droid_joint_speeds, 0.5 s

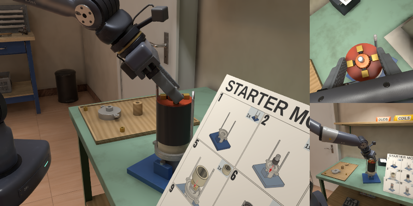R joints 15 13 91 23 39 145, 565 -76 204, 66 8 -75, 13 -99 0, 59. Torso joints 423. Camera 577 -656 394, -9 93 -35, 100 9 -1

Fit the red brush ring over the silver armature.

[0.00, 0.00, 0.00, 0.00, 0.00, 0.00, 0.33, 0.000]
